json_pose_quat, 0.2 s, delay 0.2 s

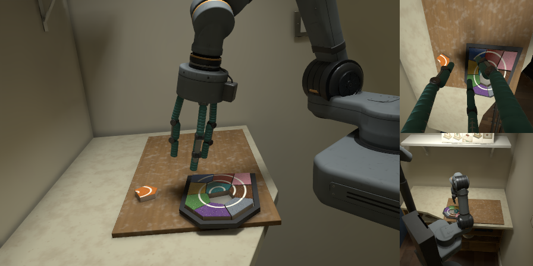R 385 273 953, 19 13 -97, -4 -99 -14, 65. Base. Camera -141 721 1243, 70 -64 -33, -69 -72 -8
{"arm": {"position": [0.385, 0.273, 0.953], "rotation": [0.067, -0.993, 0.027, -0.094], "gripper": 0.065}, "base": [0.000, 0.000, 0.000]}

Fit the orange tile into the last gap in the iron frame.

{"arm": {"position": [0.451, 0.344, 0.937], "rotation": [0.038, -0.987, -0.139, -0.074]}}
